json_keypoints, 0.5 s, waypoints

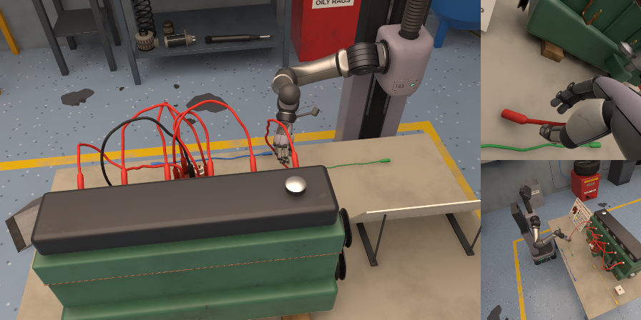R 375 -469 93, 14 14 -98, 84 -54 5, 26, tips 13 20 104, 20 58 106, 5 59 105, -9 34 56. Base. Camera 1334 -678 1102, -69 4 -72, 10 99 -4
{"arm": {"points": [357.6, -486.2, 210.8, 355.5, -456.9, 92.2, 394.2, -481.7, 94.3], "thumb": [12.6, 19.9, 104.4], "index": [20.2, 58.4, 105.7], "middle": [5.2, 58.6, 105.3], "ring": [-8.6, 33.7, 55.9]}, "base": [0.0, 0.0, 0.000]}

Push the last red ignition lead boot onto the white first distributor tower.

{"arm": {"points": [374.7, -452.3, 158.9, 370.9, -428.2, 38.8, 415.0, -452.3, 43.1], "thumb": [12.6, 17.9, 104.4], "index": [20.2, 61.4, 105.7], "middle": [5.2, 60.6, 105.3], "ring": [-8.6, 33.7, 55.8]}}
